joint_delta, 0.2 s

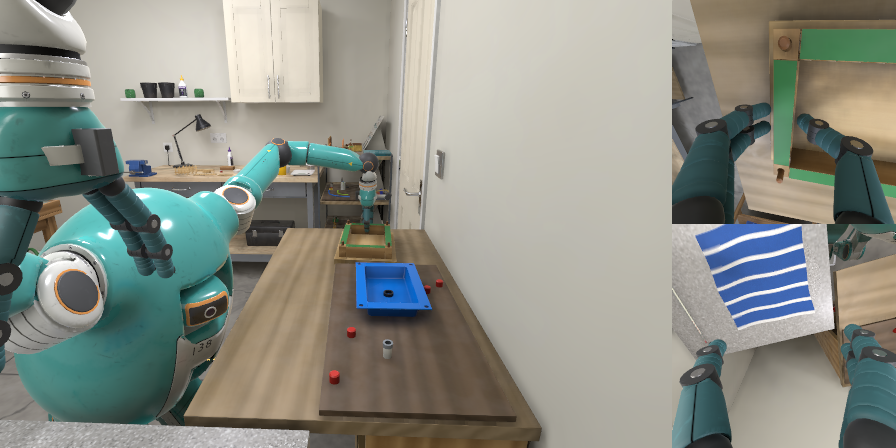R joints 49 140 1 102 -36 107 113, 300 -366 310, 0 0 -100, 0 100 0, 126, tips 0 -75 146, 12 74 147, -12 74 147. L joints 85 119 -77 86 -77 80 -94, 353 674 51, -2 17 -99, 12 -98 -17, 29, tips 0 23 145, 12 -22 146, -12 -22 147. Torso joints 419. Base. Camera 557 -568 454, -24 92 -30, 97 25 0

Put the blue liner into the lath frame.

R501500499500500500500500 L505503516494499523496504t500503500i500497500m500497500
